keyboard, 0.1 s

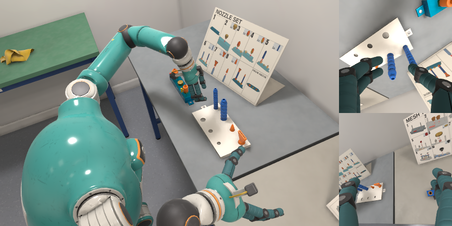R 112 557 299, 69 50 53, 34 42 -84, 126, tips 0 -75 146, 12 74 147, -12 74 147. L 27 723 787, 31 95 7, 22 -14 97, 45, tips 0 32 145, 12 -30 146, -12 -30 146. Base. Camera 885, -10 72 69, 99 14 0

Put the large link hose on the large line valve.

L> d15 f1 s6 k3 q10 l1
